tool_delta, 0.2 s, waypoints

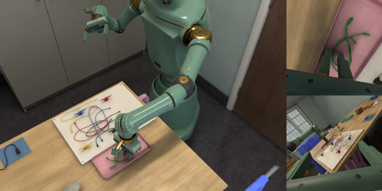R -262 843 1188, -1 7 -100, -93 36 3, 110. L -78 1013 586, -5 100 -4, -74 -1 67, 16. Base. Camera 1030, -1 74 67, 100 1 0

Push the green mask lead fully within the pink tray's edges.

R500499500500500500500 L469492428501527500500 B500500500
